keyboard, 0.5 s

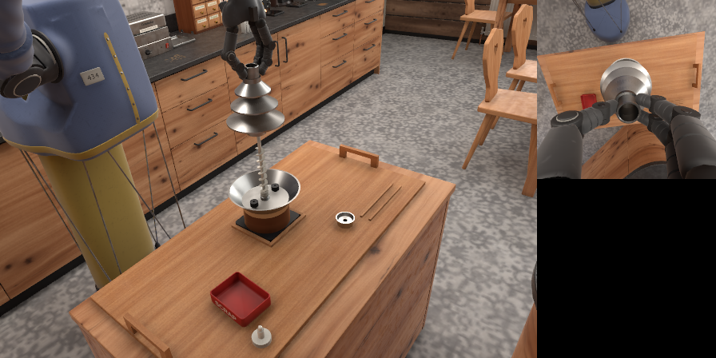R -75 347 1038, 1 100 0, 78 -1 63, 26, tips 0 -24 176, 15 24 178, -15 25 178. Base. Camera 863, -4 55 83, 100 8 0

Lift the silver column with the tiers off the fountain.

> d17 f3 w76 x15
